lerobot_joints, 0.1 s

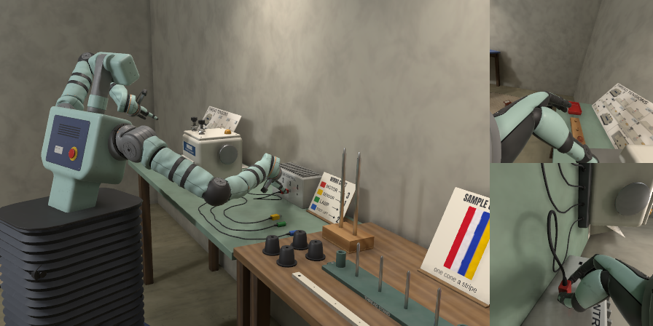R joints 30 62 -2 88 93 -53 -65, 639 -436 35, 64 -28 -71, 41 91 1, 6, tips 13 25 104, 13 51 105, 6 37 53. L joints 152 61 -111 144 116 -129 -105, 485 172 279, 85 -14 -51, -16 -99 1, 81, tips 13 10 103, 18 -89 104, 3 -89 105. Torso joints 119. Base. Camera -901 -1588 613, 73 64 -24, 66 -75 0
{"right_j1.pos": 30.3, "right_j2.pos": 62.3, "right_j3.pos": -2.1, "right_j4.pos": 88.1, "right_j5.pos": 93.4, "right_j6.pos": -53.0, "right_j7.pos": -65.4, "right_grip.pos": 8, "right_thumb_x.pos": 13.2, "right_thumb_y.pos": 25.1, "right_thumb_z.pos": 103.9, "right_index_x.pos": 13.0, "right_index_y.pos": 51.2, "right_index_z.pos": 105.0, "right_middle_x.pos": 5.7, "right_middle_y.pos": 37.0, "right_middle_z.pos": 53.0, "left_j1.pos": 152.0, "left_j2.pos": 61.0, "left_j3.pos": -111.5, "left_j4.pos": 144.2, "left_j5.pos": 116.0, "left_j6.pos": -129.5, "left_j7.pos": -105.2, "left_grip.pos": 100, "left_thumb_x.pos": 12.7, "left_thumb_y.pos": 10.3, "left_thumb_z.pos": 103.3, "left_index_x.pos": 17.8, "left_index_y.pos": -89.0, "left_index_z.pos": 104.3, "left_middle_x.pos": 3.4, "left_middle_y.pos": -89.5, "left_middle_z.pos": 105.3, "t1.pos": 119.4, "forward.pos": 0.0, "left.pos": 0.0, "turn_left.pos": 0.0}

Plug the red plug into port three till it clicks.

{"right_j1.pos": 31.4, "right_j2.pos": 62.7, "right_j3.pos": -2.9, "right_j4.pos": 87.2, "right_j5.pos": 93.1, "right_j6.pos": -53.9, "right_j7.pos": -65.3, "right_grip.pos": 0, "right_thumb_x.pos": 17.2, "right_thumb_y.pos": 59.2, "right_thumb_z.pos": 86.9, "right_index_x.pos": 20.0, "right_index_y.pos": 19.2, "right_index_z.pos": 86.0, "right_middle_x.pos": 5.7, "right_middle_y.pos": 38.0, "right_middle_z.pos": 53.5, "left_j1.pos": 151.9, "left_j2.pos": 61.0, "left_j3.pos": -111.5, "left_j4.pos": 144.1, "left_j5.pos": 116.0, "left_j6.pos": -129.5, "left_j7.pos": -105.2, "left_grip.pos": 100, "left_thumb_x.pos": 12.7, "left_thumb_y.pos": 10.2, "left_thumb_z.pos": 103.3, "left_index_x.pos": 17.8, "left_index_y.pos": -89.0, "left_index_z.pos": 104.3, "left_middle_x.pos": 3.4, "left_middle_y.pos": -89.4, "left_middle_z.pos": 105.3, "t1.pos": 119.4, "forward.pos": 0.0, "left.pos": 0.0, "turn_left.pos": 0.0}
